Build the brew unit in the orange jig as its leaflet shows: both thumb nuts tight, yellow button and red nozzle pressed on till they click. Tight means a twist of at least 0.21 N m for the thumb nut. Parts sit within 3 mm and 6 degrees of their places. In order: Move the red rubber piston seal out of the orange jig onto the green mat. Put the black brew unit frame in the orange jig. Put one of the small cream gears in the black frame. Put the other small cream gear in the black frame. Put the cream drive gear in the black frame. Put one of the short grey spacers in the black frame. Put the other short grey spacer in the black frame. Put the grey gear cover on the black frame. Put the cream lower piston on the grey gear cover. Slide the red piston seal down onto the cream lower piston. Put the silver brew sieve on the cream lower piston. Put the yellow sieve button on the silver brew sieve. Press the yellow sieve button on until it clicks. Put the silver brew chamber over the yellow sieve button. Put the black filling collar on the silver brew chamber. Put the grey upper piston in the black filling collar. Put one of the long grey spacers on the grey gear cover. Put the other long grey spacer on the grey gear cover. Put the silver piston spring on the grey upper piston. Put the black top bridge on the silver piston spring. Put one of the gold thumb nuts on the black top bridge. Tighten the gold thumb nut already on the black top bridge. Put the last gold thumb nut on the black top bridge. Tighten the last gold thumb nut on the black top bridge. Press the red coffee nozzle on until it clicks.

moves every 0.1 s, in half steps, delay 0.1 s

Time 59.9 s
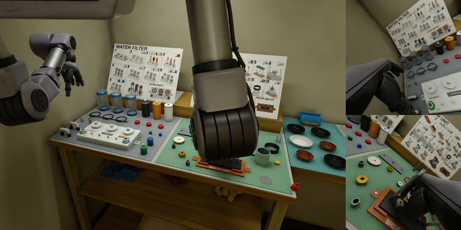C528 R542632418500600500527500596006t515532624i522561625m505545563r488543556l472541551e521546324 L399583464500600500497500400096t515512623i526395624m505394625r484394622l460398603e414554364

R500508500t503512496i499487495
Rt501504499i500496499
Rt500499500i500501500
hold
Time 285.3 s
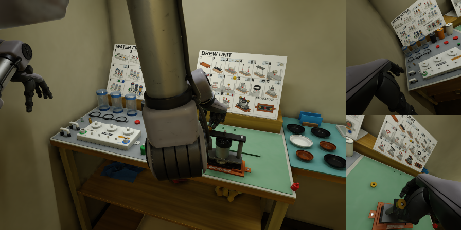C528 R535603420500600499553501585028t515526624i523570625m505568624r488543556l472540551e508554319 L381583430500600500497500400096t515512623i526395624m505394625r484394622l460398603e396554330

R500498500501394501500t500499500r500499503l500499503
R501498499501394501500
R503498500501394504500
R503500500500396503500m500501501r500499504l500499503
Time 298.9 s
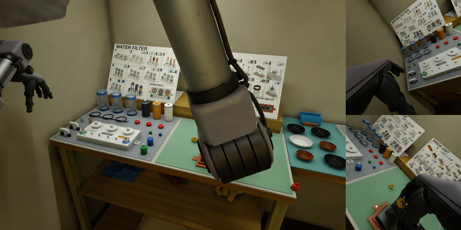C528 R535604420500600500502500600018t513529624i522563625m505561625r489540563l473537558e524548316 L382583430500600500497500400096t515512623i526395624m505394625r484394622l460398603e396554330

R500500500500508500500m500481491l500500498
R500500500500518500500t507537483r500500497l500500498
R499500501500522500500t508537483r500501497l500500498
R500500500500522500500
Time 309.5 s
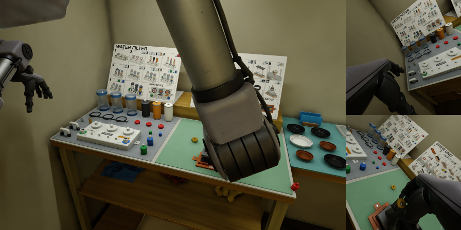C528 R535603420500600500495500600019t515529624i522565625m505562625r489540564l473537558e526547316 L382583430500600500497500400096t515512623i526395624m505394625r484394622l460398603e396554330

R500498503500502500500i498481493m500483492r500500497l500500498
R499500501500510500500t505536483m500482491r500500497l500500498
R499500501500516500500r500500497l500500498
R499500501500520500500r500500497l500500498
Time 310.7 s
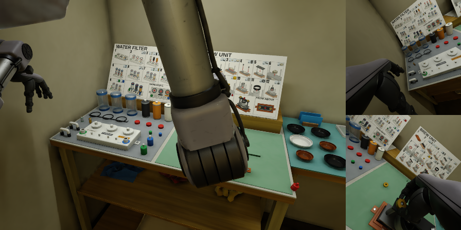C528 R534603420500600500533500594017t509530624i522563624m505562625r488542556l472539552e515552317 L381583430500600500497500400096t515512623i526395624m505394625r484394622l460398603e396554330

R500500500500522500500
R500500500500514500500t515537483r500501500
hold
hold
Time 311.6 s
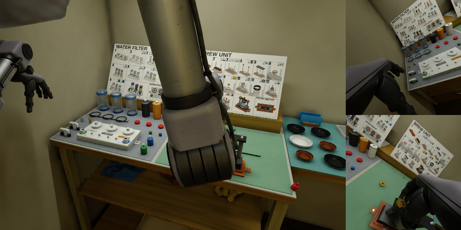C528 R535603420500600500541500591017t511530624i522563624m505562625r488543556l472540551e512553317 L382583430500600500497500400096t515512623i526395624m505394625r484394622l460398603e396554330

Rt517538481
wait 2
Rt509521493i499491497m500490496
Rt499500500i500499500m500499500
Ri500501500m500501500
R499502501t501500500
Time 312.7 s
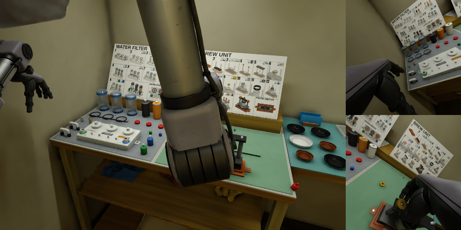C528 R534604420500600500542500591025t510526624i522566625m505565625r488543556l472540551e512553317 L382583430500600500497500400096t515512623i526395624m505394625r484394622l460398603e396554330

Rt505493499m500506500r500499505
Rt503498500r500499505l500499505
Rt501501500i500500499r500499505l500499504
Ri500499500r500499505l500499504
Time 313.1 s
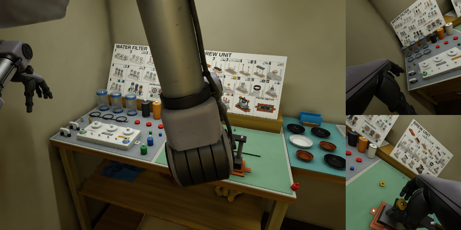C528 R534604420500600500542500591036t515521624i523572625m505571625r489541562l473539557e512553318 L381583430500600500497500400096t515512623i526395624m505394625r484394622l460398603e396554330

Rr500499504
hold
hold
R500500500500472500500i500499499
R501500499500442500500t501505499i500497499m500498499r500500499
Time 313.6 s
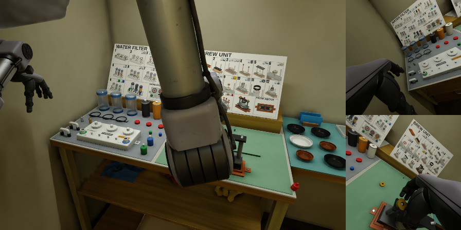C528 R534604420500600500540500592035t515522624i523571626m505571625r489540566l473538559e514552317 L381583430500600500497500400096t515512623i526395624m505394625r484394622l460398603e396554330

R504498499500432500500t500501500i500499500m500499500r500499500
R501498499501434501500t500502500r500499500
R500498500501458501500t501508499i500497500m500496500r500500498l500500499
Rt500499500i500500501m500499500r500501500l500500501
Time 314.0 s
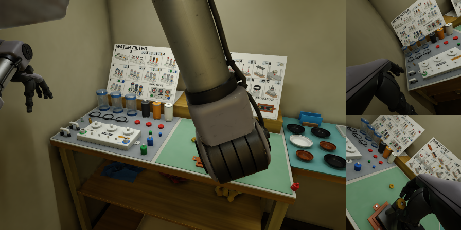C528 R535603420500600500494500600031t515524624i523570625m505570625r489539566l473538559e527547316 L382583430500600500497500400096t515512623i526395624m505394625r484394622l460398603e396554330

R497500500t500498501i500501500
R500500500500498500500t500497501i500499500m500500501l500500501
Ri499494500m500496501
R500500500500500500500i500495500
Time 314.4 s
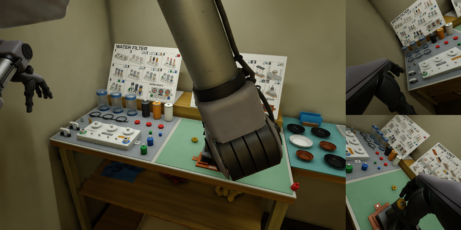C528 R535603420500600500491500600030t515524624i522568625m505569625r489540566l473538560e527547316 L381583430500600500497500400096t515512623i526395624m505394625r484394622l460398603e396554330

Ri499494500m500494500
Ri500499500m500494500
Rm500494500
Rt500506499i500496499m500497498l500500499
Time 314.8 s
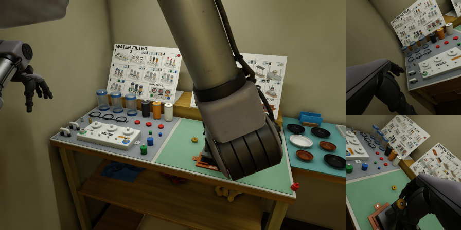C528 R534603420500600500491500600025t515524625i522564626m505562626r489540566l473538560e527547316 L381583430500600500497500400096t515512623i526395624m505394625r484394622l460398603e396554330

Rt501518496i499489497m500493496r500500498l500500498
Rt503529490i499484494m500488493r500500497l500500497
Rt503526491r500500497
R500500500500502500500t503526491i499483494m500487494r500500497l500500498
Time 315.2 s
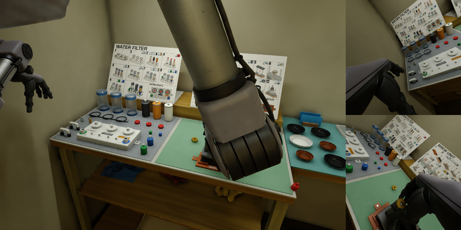C528 R534604420500600500491500600019t515528624i522563625m505560625r489540563l473538557e527547316 L382583430500600500497500400096t515512623i526395624m505394625r484394622l460398603e396554330

R500500500500508500500r500500497l500500498
R500500500500516500500r500500497l500500498
R500500500500520500500m500488495r500501497l500500498
R500500500500522500500
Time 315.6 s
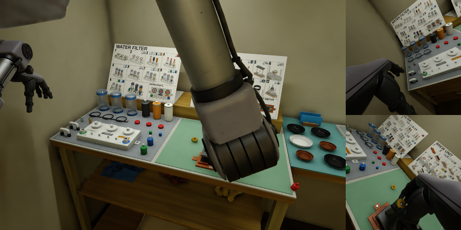C528 R534604420500600500499500600018t514528624i522562625m505560625r489541560l473538555e524548316 L382583430500600500497500400096t515512623i526395624m505394625r484394622l460398603e396554330

R500500500500522500500t505527491r500501497l500501498
R500500500500522500500t506529489i499483494m500487494l500501498
R500500500500522500500t507533487i498482493m500485493r500501498l500501498
R500500500499522499500t509536484i498480492m500483491r500501499
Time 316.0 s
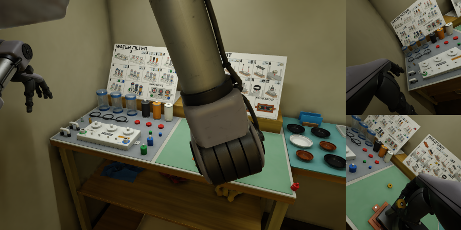C528 R534604420499600500516500599018t511528624i522561625m505560625r488542556l473539552e519550316 L381583430500600500497500400096t515512623i526395624m505394625r484394622l460398603e396554330

R500500500499522499500t510537483l500501499
R500500500500522500500t511537484
R500500497500522500500t512537484m500482491l500501499
R499500499500522500500
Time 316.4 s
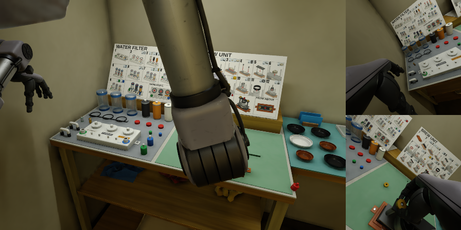C528 R534604420500600500531500595017t509529624i522561625m505560625r488543556l472540551e515552317 L382583430500600500497500400096t515512623i526395624m505394625r484394622l460398603e396554330

R500500500500514500500t514537483
hold
Rt516537483
hold
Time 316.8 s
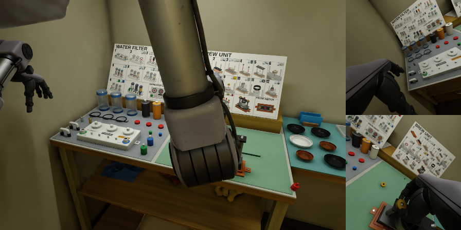C528 R535603420500600500538500592017t509529624i522561625m505560625r488543556l472540551e513552317 L382583430500600500497500400096t515512623i526395624m505394625r484394622l460398603e396554330

Rt513528490i499485495m500486494
Rt504510498i500495498m500495498
Rt499500500i500500499m500500499
R499500499t500499500i500501500m500501500
hold
Rt501500500i500501500m500501500
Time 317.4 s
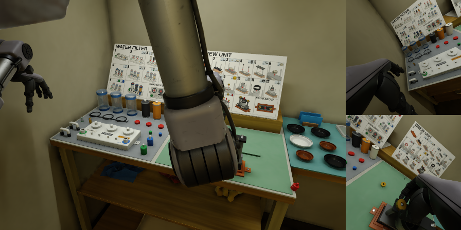C528 R534603420500600500539500592022t508526624i522563626m505563626r488543556l472540551e513552317 L382583430500600500497500400096t515512623i526395624m505394625r484394622l460398603e396554330

Rt501498499i500502499m500502499
Rt503494500i501507500m500507500r500499503l500499502
Rt505494501i501510500m500509500r500499505l501498505
Rt505497501i501506500m500506500r500499505l501497506
Rt503500500m500502500r500499506l500499505
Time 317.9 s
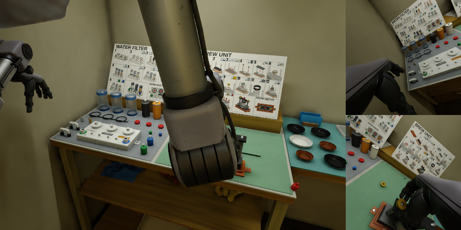C528 R534603420500600500539500592035t512521624i523571625m505571625r488542560l473538554e513552317 L381583430500600500497500400096t515512623i526395624m505394625r484394622l460398603e396554330

Rr500499505l500500504
Rt501501500r500499504
hold
hold
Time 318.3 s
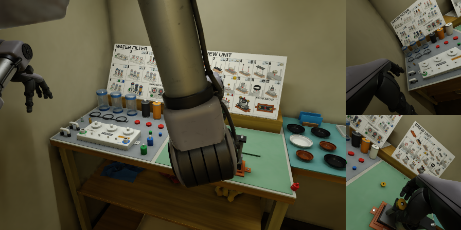C528 R534603420500600500539500592035t514522624i523572625m505572625r489540566l473538559e513552317 L381583430500600500497500400096t515512623i526395624m505394625r484394622l460398603e396554330

R501472507
R501448518
R502454547
R501476572
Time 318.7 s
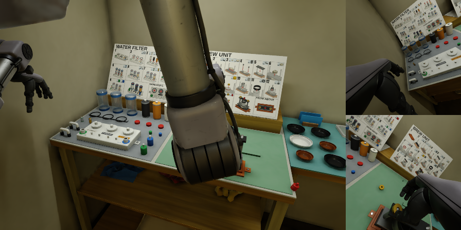C528 R535596425500600500539500592035t515522624i523572625m505572625r489540566l473538559e514552322 L382583430500600500497500400096t515512623i526395624m505394625r484394622l460398603e396554330

R501492586
R502502585
R503514568
R501522545
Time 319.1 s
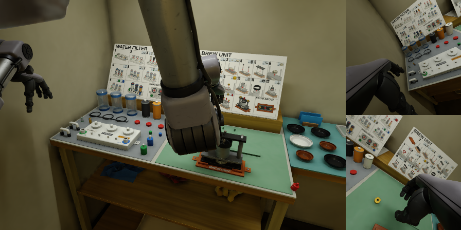C528 R535596442499600500539501592035t515522624i523572625m505572625r489540566l473538559e510553340 L382583430500600500497500400096t515512623i526395624m505394625r484394622l460398603e396554330

R501518521
hold
hold
hold
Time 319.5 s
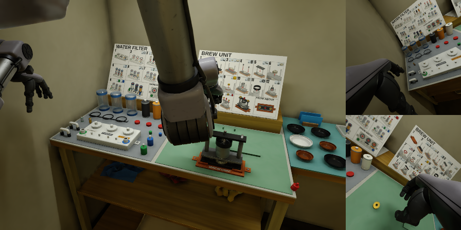C528 R535598445500600500539500592035t515522624i523572625m505572625r489540566l473538559e509552343 L382583430500600500497500400096t515512623i526395624m505394625r484394622l460398603e396554330

B501499499
B504492489
B510481472
B514472457
B515469452
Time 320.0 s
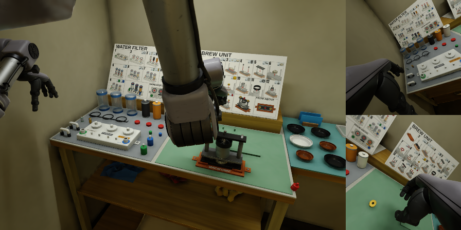C528 R547599442500600500544500590035t515522624i523572625m505572625r489540566l473538559e518552341 L393583435500600500491500400096t515512623i526395624m505394625r484394622l460398603e404554336

B512475462
B507486480
hold
hold
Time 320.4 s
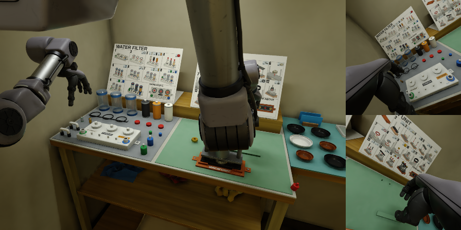C528 R569598435500600500552500585035t515522624i523572625m505572625r489540566l473538559e527552338 L414583443500600500482500402096t515512623i526395624m505394625r484394622l460398603e413554341

hold
hold
hold
hold
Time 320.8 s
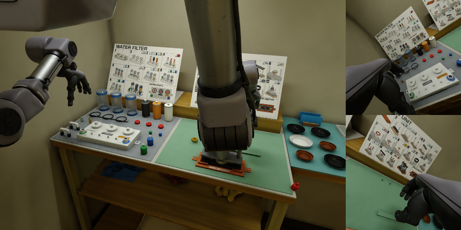C528 R567598435500600500552500585035t515522624i523572625m505572625r489540566l473538559e526552338 L413583442500600500482500402096t515512623i526395624m505394625r484394622l460398603e412554341

R478518512500490500500
R454536524500480500500t500498500i500501500m500502500
R434550534500472500500
R425558539500468500500
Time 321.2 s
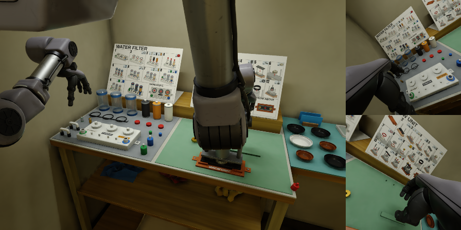C528 R560604438500600500543500590036t515521624i523572625m505573625r489540566l473538559e520553341 L413583442500600500482500402096t515512623i526395624m505394625r484394622l460398603e412554341

R422562542500466500500
R419564542501464499500
R422562542501464499500
R422564539500466500500
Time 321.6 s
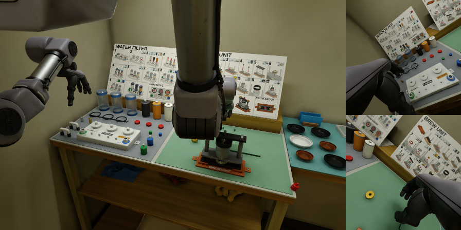C528 R543617447500600500518500598038t515520624i523573625m505573625r489540566l473538559e511552351 L413583442500600500482500402096t515512623i526395624m505394625r484394622l460398603e413554341

R436562534501472501500
R452556525501480501500
R477532510500490500500
R491510502
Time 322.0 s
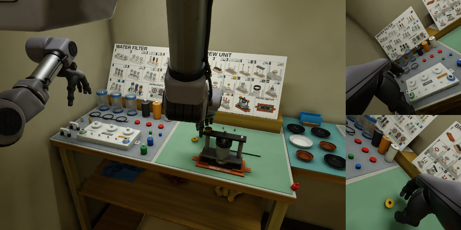C528 R531630454500600500499500600038t515520624i523573625m505573625r489540566l473538559e509548361 L413583442500600500482500402096t515512623i526395624m505394625r484394622l460398603e413554341

hold
hold
R490516501
R479532501
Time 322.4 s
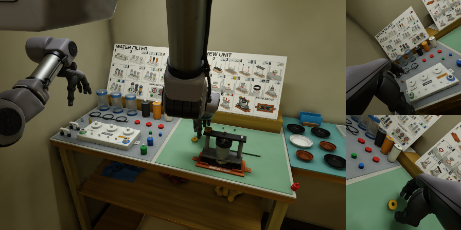C528 R530631454500600500498500600038t515520624i523573625m505573625r489540566l473538559e508548362 L413583442500600500482500402096t515512623i526395624m505394625r484394622l460398603e412554341

R483534499
R496528501
R503518500
R501508501
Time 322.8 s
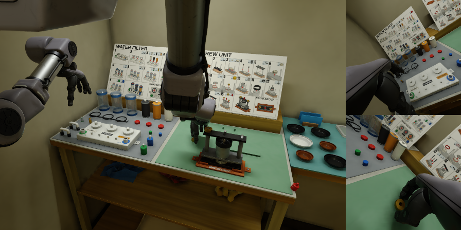C528 R527638454500600500498500600038t515520624i523573625m505573625r489540566l473538559e508545366 L413583442500600500482500402096t515512623i526395624m505394625r484394622l460398603e412554341

hold
hold
Rt500502500m500498500
Rt500505500i500496500m500495500
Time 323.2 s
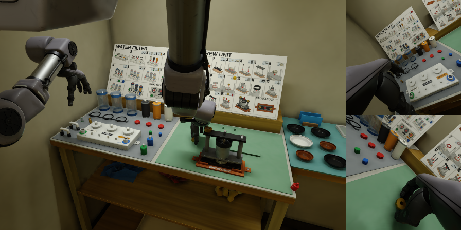C528 R527638454500600500498500600038t515520624i523573625m505573625r489540566l473538559e508545367 L413583442500600500482500402096t515512623i526395624m505394625r484394622l460398603e412554341

Rm500495500
Rt500504500i500496500m500495500
Rt500504500i500496500m500495500
Rm500495500
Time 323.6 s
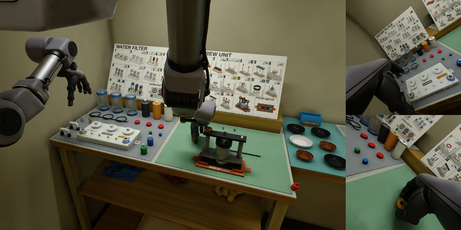C528 R527638454500600500499500600027t515525624i522568625m505566625r489540566l473538559e508545367 L413583442500600500482500402096t515512623i526395624m505394625r484394622l460398603e412554341

Rt500501500i500496500m500495500
Rt500498500i500496500m500495500
Rt500501500i500501500m500499500
Rt501510498i500499499m500497498r500500499l500500499
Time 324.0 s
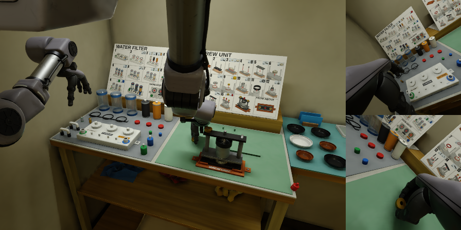C528 R527638454500600500499500600024t515525624i522565625m505562626r489540566l473538559e508545367 L413583442500600500482500402096t515512623i526395624m505394625r484394622l460398603e412554341

Rt502519495i500494498m500495497r500500497l500500497
Rt502516496
Rt501513496i499492498m500493497r500500497l500500498
Ri499491498r500500497l500500498
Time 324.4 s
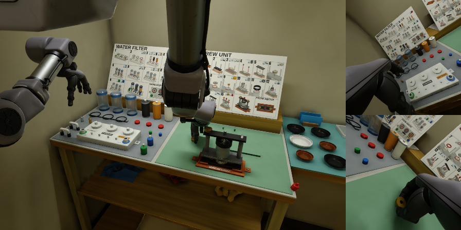C528 R527638454500600500499500600019t515530624i522566625m505561625r489540563l473538556e508545367 L413583442500600500482500402096t515512623i526395624m505394625r484394622l460398603e412554341

Rt501513497l500500498
Rt501514496r500500497l500500498
Rt501515496l500501498
Rr500501497l500501498
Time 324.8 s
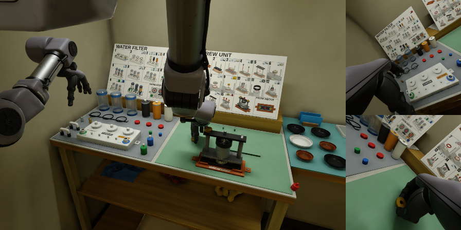C528 R527638454500600500499500600019t515529624i522565625m505561625r489540559l473538554e508545367 L413583442500600500482500402096t515512623i526395624m505394625r484394622l460398603e412554341

Rt501516495i499491497l500501498
R499500499m500493497r500501498l500501498
Rr500501499
Rt502517495r500501499l500501499
